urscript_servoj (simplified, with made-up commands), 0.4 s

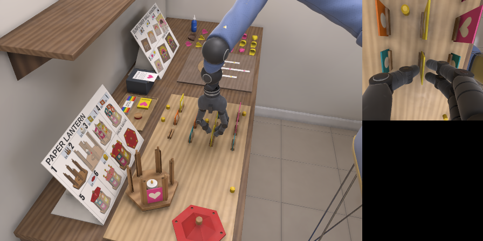R joints 110 38 -126 115 -65 10 -18, 657 -216 880, -9 0 -100, -100 -2 9, 12, tips 0 -18 176, 15 16 178, -15 16 178. Torso joints 685. Base. Camera 551 764 1742, 18 -75 -64, -97 -25 1
servoj([1.9271, 0.6585, -2.1943, 2.0145, -1.1278, 0.1712, -0.3062])
rq_move(236)
set_thumb([0.000, -0.018, 0.176])
set_index([0.015, 0.016, 0.178])
set_middle([-0.015, 0.016, 0.178])
set_torso([0.685])
set_base([0.000, 0.000, 0.0000])

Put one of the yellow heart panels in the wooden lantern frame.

rq_move(255)
set_thumb([0.000, -0.009, 0.177])
set_index([0.015, 0.008, 0.178])
set_middle([-0.015, 0.008, 0.178])
